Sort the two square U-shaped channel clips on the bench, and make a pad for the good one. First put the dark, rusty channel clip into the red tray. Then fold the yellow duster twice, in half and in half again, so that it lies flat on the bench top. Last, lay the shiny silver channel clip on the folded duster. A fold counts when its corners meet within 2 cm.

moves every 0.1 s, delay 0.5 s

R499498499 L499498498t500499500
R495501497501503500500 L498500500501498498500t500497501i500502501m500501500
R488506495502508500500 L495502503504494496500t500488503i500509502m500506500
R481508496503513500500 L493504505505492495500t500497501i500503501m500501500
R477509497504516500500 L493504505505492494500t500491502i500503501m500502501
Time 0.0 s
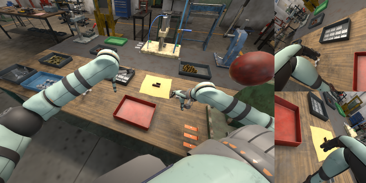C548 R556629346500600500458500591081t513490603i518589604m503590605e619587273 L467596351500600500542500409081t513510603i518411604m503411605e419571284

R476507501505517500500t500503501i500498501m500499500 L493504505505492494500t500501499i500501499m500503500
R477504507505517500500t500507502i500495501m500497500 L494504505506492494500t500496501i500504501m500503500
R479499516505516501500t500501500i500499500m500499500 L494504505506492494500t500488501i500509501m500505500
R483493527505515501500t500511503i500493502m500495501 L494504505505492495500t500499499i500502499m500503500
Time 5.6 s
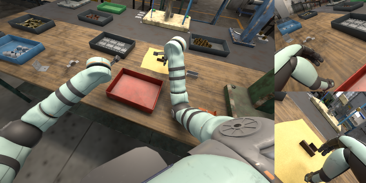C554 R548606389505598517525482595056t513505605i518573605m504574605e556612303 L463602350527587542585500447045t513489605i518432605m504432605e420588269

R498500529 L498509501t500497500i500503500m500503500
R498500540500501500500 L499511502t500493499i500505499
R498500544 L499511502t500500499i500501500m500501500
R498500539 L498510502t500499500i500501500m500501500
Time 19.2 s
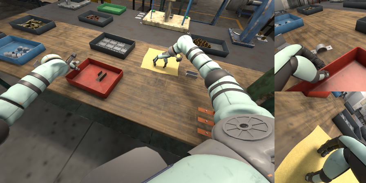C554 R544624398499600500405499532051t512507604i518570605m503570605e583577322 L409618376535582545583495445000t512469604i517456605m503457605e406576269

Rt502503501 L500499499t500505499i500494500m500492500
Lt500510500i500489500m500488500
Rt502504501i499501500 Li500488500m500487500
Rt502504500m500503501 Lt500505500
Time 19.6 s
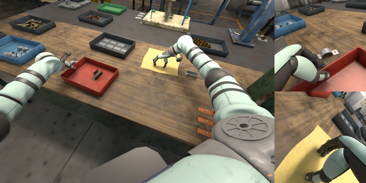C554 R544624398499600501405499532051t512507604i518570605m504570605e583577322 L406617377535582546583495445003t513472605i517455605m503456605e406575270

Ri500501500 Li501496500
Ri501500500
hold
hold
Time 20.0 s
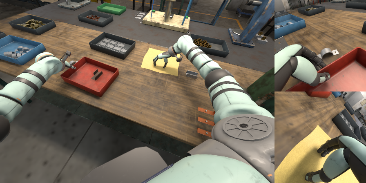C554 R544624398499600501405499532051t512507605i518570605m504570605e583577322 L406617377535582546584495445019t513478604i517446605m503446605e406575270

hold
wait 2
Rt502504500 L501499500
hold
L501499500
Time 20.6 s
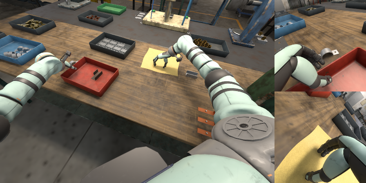C554 R544624398499600501405499532050t513508605i518571605m504570605e583577322 L406617377535582546584495445029t513481604i518440605m503440605e406575270

Rm500503501
Rt501503500
R499504498 L499498498
R496503492 L496490494
R491502485t501502500m500504501 L493481489500501500500
R487502478 L495476485501506502500
R485502473 L499476483501511504500t500501500i500499500e477492485
R485502472t501500500m500501500 L504483485501515506500
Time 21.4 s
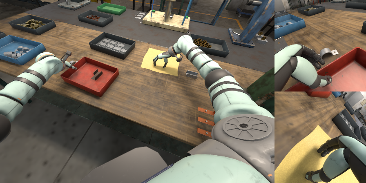C554 R544624398499600501405499532049t513509604i518571605m504570605e583577322 L406617378535582546583495445029t513481604i518440605m503440605e406575270

R485502473499499500500 L508489489502517507500i500499500m501499500
R485502474t501499500 L510494492502517507500t500501500
R484502474m501499501 L510496493502517507500t500501500i500499500m500498500
R484502473t501499501 L511496493502517507500t500501500
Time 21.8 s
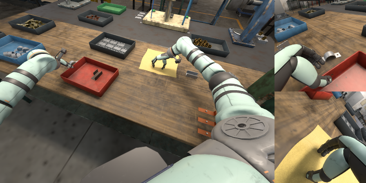C554 R540624391499600501405499532049t513510604i518571605m503573605e590579317 L404610372535582544580498440029t513481604i518440605m503440605e397573263

R484502473i499500500 L511495493501517507500t500502500i500498500
R485502473m500499501 L511496493501517507500
R485502473t501500500 L511496493502517507500m500499500
R484502473t501500500i500499500 L512496493502517507500
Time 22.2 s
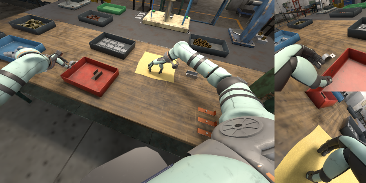C554 R533624380500600501405499532050t513509604i518571605m503573605e596579313 L408606368536585537563507422031t512482604i518439605m504439605e392573259

R484502473t501504500i500496500m500499500 L512496493502517507500t500501500i500499500m500498500
R484502473t501509499i500494499m500497499 L511496493502517506500m500499500
R484502473 L511496492501517507500t500502500i500499500m500499500
R484502473i500496500m500497500e499508497 L512495492501517507500
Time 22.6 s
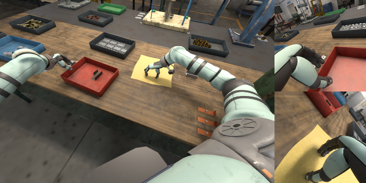C554 R526624369500600501405499532050t512508605i517571605m504570606e599579311 L413605365535589530539515409034t512484604i518437605m503438605e390571258

R485502473t501503500m500497500 L512495493502517507500i500499500m500499500
R485501473 L511496493502517507500
R484501473m500498500 L511496492502517507500t501501500i500498500m500499500
R484502473 L512495492502517507500m500499500
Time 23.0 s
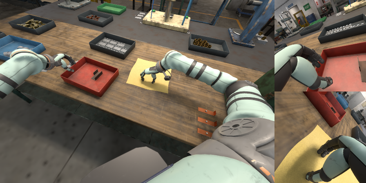C554 R519624358500600501405500531043t512512604i517566605m503568605e601579309 L418604362533592524513521403036t512485604i518436605m503436605e389570257

R484502473t501500500 L512495493502517507500t500502500m500498500
R485502473i501500500 L512496493501517507500
R485502474 L512497492501517507500i500499500
R484502474t501499501 L512496492502517507500
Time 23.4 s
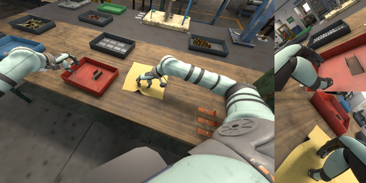C554 R513624347500600500405499531035t512516604i517563605m503565605e600581308 L423602359527594518485523404038t512486604i518435605m503435605e390570258

R484501473 L512496492502517507500t500501500i500498500m500499500
R484501473 L512496492501517507500
R485502475e488516499 L511496493501516507500
R491502484 L506497496501510504500
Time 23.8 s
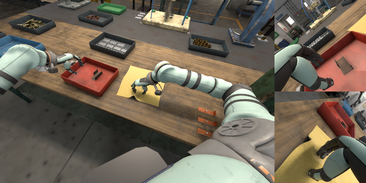C554 R506624337500600501405499531035t511516604i517562605m503564605e598584309 L428601356521597514458522412041t513488604i518434605m503433606e391570260

R497502493 L502498498
hold
L500499499500500500500
hold
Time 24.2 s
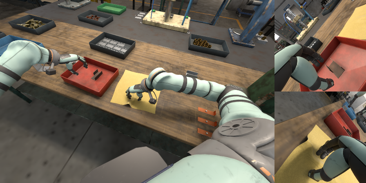C554 R499624326500600500405500531036t510514604i518562605m503563605e593589310 L433600353514598512435518426043t513488604i518432605m503433606e394569262

Rt503498500i500503501m500502501
Rt503494500i500507501m500506501
Rt503492500i500510500m500509500
Rt502492500i500510500m500509500
Rt501494500i500508500m500507500
Rt501494500i500506499m500505500
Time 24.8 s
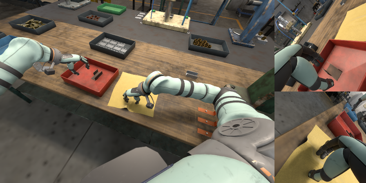C554 R498624323500600500405500531037t510514604i518563605m503564605e593590310 L434600353512598512430517431043t513488604i518432605m503433606e394569262

hold
Rt501494500
Rt501495500i500499500
Rt501495500i500497501m500503501
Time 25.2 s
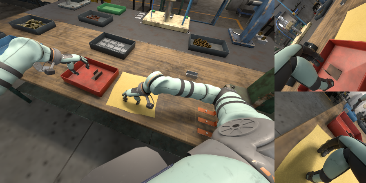C554 R498624323499600500405499531051t512508604i518572605m503572605e593590310 L434600353512598512430517430043t513488604i518432605m503433606e394569263

hold
Rt501495500
Rt501495500m501503501
hold
Rt501492500i500502500m500506501 L502499498500501500500
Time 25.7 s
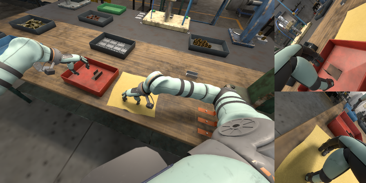C554 R498624323500600500405500531056t512506604i518575605m503573605e593590310 L434600353512598512430517430043t513488604i518432605m503433606e394569262

Rt501489500i500505500m500510501 L512501493501505501500
Rt501489499m500511500 L523503487501510502500
Rt501490499m500512500 L529504485501512503500
R501501499m500510500 L530505485501513503500
R500495499t500501500i500498500m500500501 L530505484501514503500
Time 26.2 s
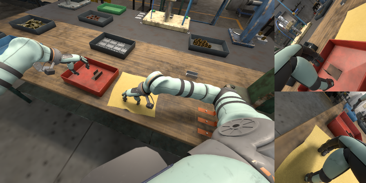C554 R498624323499600500405499531056t513505605i518574605m504573605e593590309 L434600352512598512430517431043t513488604i518432605m503433606e394569262

R500488500t500510501i500494500m500494500 L530505484500514502500
R501480504t500522501i499488500m500488499 L530505484500513502500
R503477509t500523500i499487500m500490499 L529505483501513503500
R505482519500499500500t499497499i500505500m500502500 L530504483501513503500
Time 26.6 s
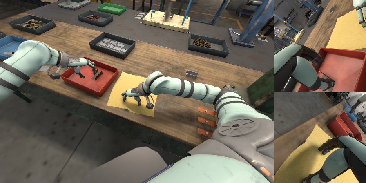C554 R498624323499600500405499531070t513496605i518578605m504580605e593590309 L446602347510599512419515444043t513488604i518432605m503432606e395571263

R507490528500498500500t499490499i501507500m500503501 L530504483501513502500
R509495533 L530505484501513502500
R509497533500499500500t500498500i500502500 L530506484501514502500e513501509
R509497533501498500500t500506500i500498500m500498500 L529505483501514503500
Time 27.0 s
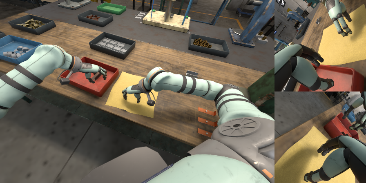C554 R498617325499600500405499531043t513514606i517567606m504571605e593585312 L459605340508599511408512462043t513488604i518432605m503432606e399573265

R508496533501498500500t500501500i500499500e495500504 L529505483501513503500
R508496533500498500500t500501500i500497500m500497500 L529504483501513502500
R509497533t500506500i500496500m500497500 L529504483501513502500
R509497533501499500500t500501500i500499500 L529505484501513502500
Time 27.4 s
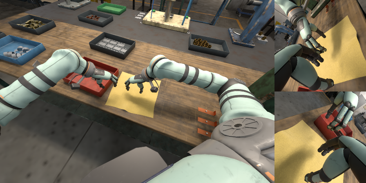C554 R502615339499600499404500529057t512505605i518574606m504574606e594580314 L472608333507599511402509482043t513488604i518432605m503432606e404574268

R508497531501498500500 L530505484501513502500
R507497527t500507499i500494499m500495499 L529504484500513503500
R505497522t500501500i500499500m500497500 L525504485500512503500
R503497512t500505500i500497500m500497500 L515502490501507501500
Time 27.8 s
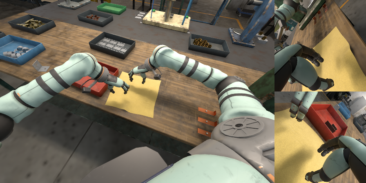C554 R506614355499600499403499526050t513509605i518571606m504571606e592579316 L485610326505599511400505502043t513488604i518432605m503432606e410575272

Rt500498500i500501500m499500500
R499498499i500499500
Rm500501500
hold
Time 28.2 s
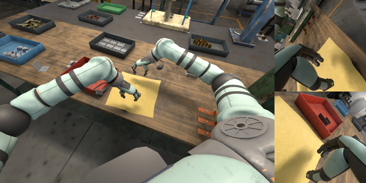C554 R509613367499600499403499524042t513513605i518567605m504567605e588578318 L498613320503599511402500521043t513488604i518432605m503432606e419575276

hold
R498506496 L497507496500501500500
R497515494500501500500 L494515494500502500500
R496519493500502500500 L492519494500502500500
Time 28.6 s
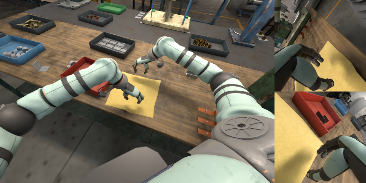C554 R509613368499600500403499524043t513512605i518568605m503567605e588578319 L499613319503599512403500523043t513488604i518432605m503432606e420575276

R496519494 L493520495500502500500
R498517496501501500500 L496516497
R500512497 L499512498
R500505498 L500506498
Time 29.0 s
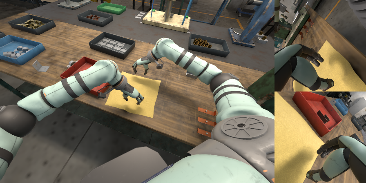C554 R508617367499600500403499525043t512511605i518567605m504568605e588580318 L498617318503599512403500525043t513488604i518432605m503432606e419578275

hold
Rt502499500
hold
Rt502503500i500497500m500497500 Lt502497501i501502501m500503500
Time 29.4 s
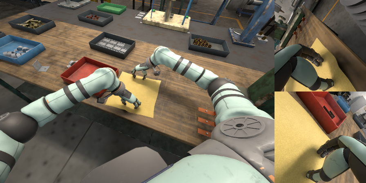C554 R508624366499600501404499527043t512511604i518567605m504568605e588584316 L496624318504599512404501526043t512489604i518433605m503432606e419582273

Rt501505500i500495500m500495500 Lt501495501i500504501m500505500
Ri500495500 Lt501495500m500505499
Ri500495500m500495500 Lt501495500i500505500m500506500
Rt501505500i500494500m500495500 Lt501495500i501506500m500505500
Rm500495500 Lt501495500m500505500
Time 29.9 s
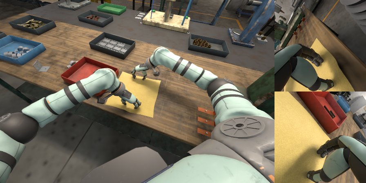C554 R508624367499600501404499527043t511511604i518567605m504567605e587584317 L496624318504599512404501526043t512489604i517433605m503433606e419582273

Ri500494500m500495500 Lt501495500m500505500
Rt501504500i500494500m500495500 Lt501495500i500506500m500505500
Rt501504500i500494500m500495500 Lt501495500i500501500m500505500
Rt501504500i500494499m500495500 Lt501495500m500505500
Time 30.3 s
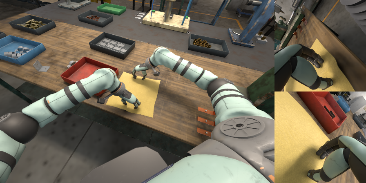C554 R507624367499600501404499527034t512514604i518561606m504561605e587584317 L496624318504599512404501526035t512486605i517435605m503440605e419582274

R501504500499500499500t500504500i500494499m500495500 Lt501494500m500505500
Rt500504500i500494500m500495500 Lt501494500m500505500
Rm500495500 Lt501494500m500506500
Rt501504500i500495500m500495500 Lt501494500m500506500
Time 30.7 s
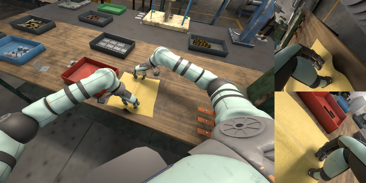C554 R507624367499600501404498527025t512517604i518555606m504555605e587584317 L496624318504599512404501526027t512481605i517438605m503446605e419582274

R501504499t500504500i500494499m500495500 Lt502494499m500506499
Rt500504500i500494500m500495500 Lt502493499m500506499
Rt500504500i500495500m500496500 Lm501501499
Rt500504500i500495499m500496500 Lt501495500
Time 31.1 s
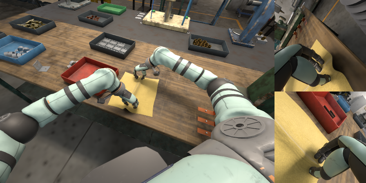C554 R508624367499600500404499527016t512521604i518550606m504548605e587584317 L496624318504599512404501526019t511477605i517439605m503451606e419582274

Rt500504500i500495498m500496500 Lt501496500
Rt500504501i500496499 Lt501496500
Rt501502500i500499500m499500500 Lt501495500
R500504500500500500500t501506499i499496499m500499499 Lt501495500m499500500
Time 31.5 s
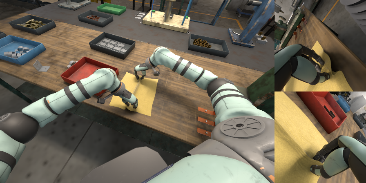C554 R508624367499600500404499527005t512525604i518544606m504542605e587584317 L496624318504599512404501527011t512472604i517441605m503455605e419582274

Rt501507498i499494498m500497499 Lt501495500
Lt501495500
Lt501494500
Lt501496499i501501500m501502499
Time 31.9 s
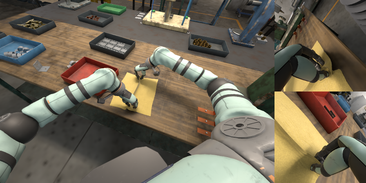C554 R508624367499600500404499527001t512527605i518542606m504540605e587584317 L496624318504599512404501526008t512468605i517440605m504454605e419582274

Lt501493498i500505500m501505499
Lt501493498
hold
Lt501492497m500506498
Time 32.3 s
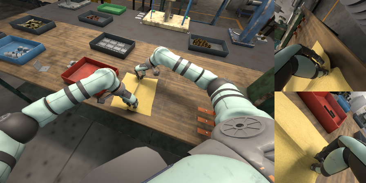C554 R508624367499600500404499527000t513527604i518540605m503538605e587584317 L496624318504599512404501526005t512463605i517440605m503453606e419582274

Li500503499
hold
hold
R506492497499501498500 L503493498499501499500
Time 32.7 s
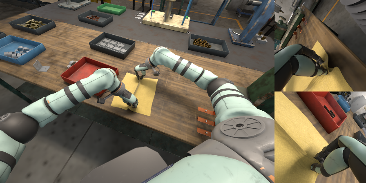C554 R508624367499600500404499527000t513527604i518540605m503538605e587584317 L496624318504599512404501526002t512463605i517443605m503453606e419582274

R512480495499502497500 L507481497499502497500
R515470494499503496500 L510470495499503496500t501492498
R516466491498503496500 L511466492499503496500
R516466490498503496500 L511466492498503495500
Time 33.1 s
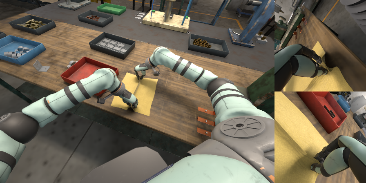C554 R508624367499600500404499527000t513527604i518540605m503538605e587584317 L496624318504599512404501526001t512462605i517444605m503453606e419582274

R516468491498503495500 L511468493498503495500
R515468493498503495500 L511469494498503495500
R515469494498503495500 L511468495498503495500
R515470493498503496500 L510470495499503496500
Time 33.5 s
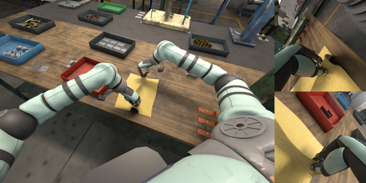C554 R514613363505600498405505531000t513528604i518540605m503538605e593575316 L501613315509599510405506530001t512462605i517444604m503453607e420578274

R514472493499502496500 L509474495499502496500
R508482495499501497500 L505484496499501497500
L501494497
hold
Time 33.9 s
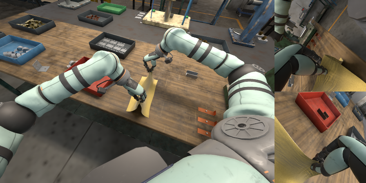C554 R521600361512599495407513535000t513528604i518540605m503538605e598563316 L506599313517598506407514534001t512462605i517444604m503453607e421572277

hold
hold
hold
hold
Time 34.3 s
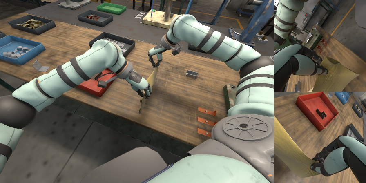C554 R525592359516599494409517537000t513528604i518540605m503538605e600557315 L509592312521598505408518536001t512462605i517444604m503453607e422570279

L499499498
hold
hold
L499498498
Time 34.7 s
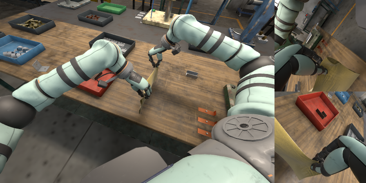C554 R525592359516599493409517537000t513528604i518540605m503538605e600557315 L509592312521598505408518536001t512462605i517444604m503453607e423570278

hold
hold
hold
hold
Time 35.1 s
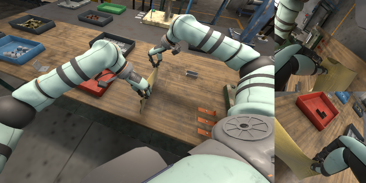C554 R525592359516599493409517537000t513528604i518540605m503538605e600557315 L508592312521598505408518536001t512462605i517444604m503453607e422570278

R492503502500500499500 L492504502500500499500
R483508505499500498500 L483509505499500498500
R474513509499500496500 L474513508498500496500
R469516511499500495500 L469516511499500495500
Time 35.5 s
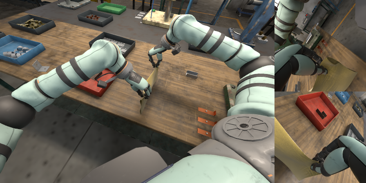C554 R525592359516599493409517537000t513528604i518540605m503538605e600557315 L508592312521598505408518536001t512462605i517444604m503453607e422570278

R467516511499500496500 L467517512499501495500
R467516511499500496500 L467517512498500496500
R468516511499500496500 L468516511498500496500
R469517511499500496500 L469517510499500497500
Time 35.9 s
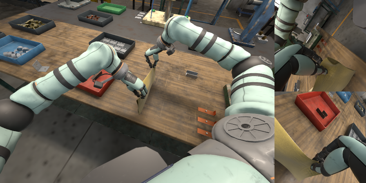C554 R519596362519598492409521536000t513528604i518540605m503538605e593561320 L502596314524597503409521535001t512462605i517444604m503453607e418573276

R471518510500500497500 L471518510499500497500
R473519509500500498500 L473519509499500498500
R475520509500500498500 L476520508500500499500
R477520508 L477520508500500499500
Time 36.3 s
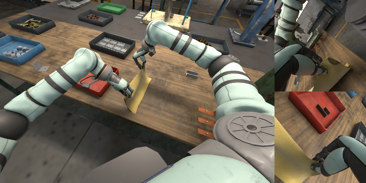C554 R505604367525596489411528535000t513528604i518540605m503538605e577566327 L488604320531595500411529535001t512462605i517444604m503452607e414579272

R479518507500500499500 L479518507500500499500
R483515506500500499500 L483514505500500499500t501493498
R490508503t500503499i500502500m500504500 L490508502t500499499i501500500m501502498
Rt500496500i500513502m500512501 Lt500511501i501497501m501493499
